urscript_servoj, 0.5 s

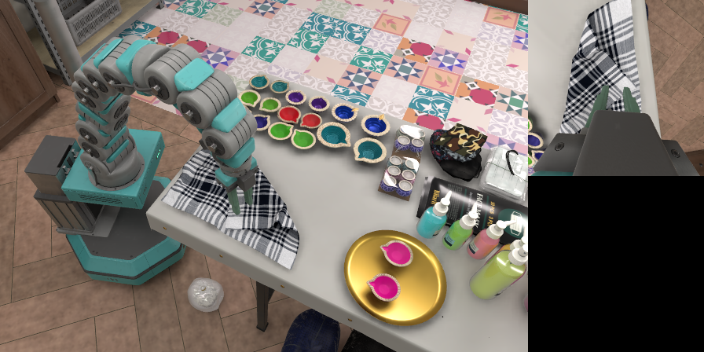R joints 20 8 5 12 -10 34 12, 528 -264 69, 7 -3 -100, -64 -77 -2, 26. Torso joints 207. Camera 642 -753 856, -8 59 -80, 99 14 0
servoj([0.3413, 0.1450, 0.0917, 0.2062, -0.1736, 0.5985, 0.2180])
rq_move(172)
set_torso([0.207])

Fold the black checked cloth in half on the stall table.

servoj([0.3796, 0.1415, 0.0732, 0.2173, -0.1492, 0.6000, 0.5716])
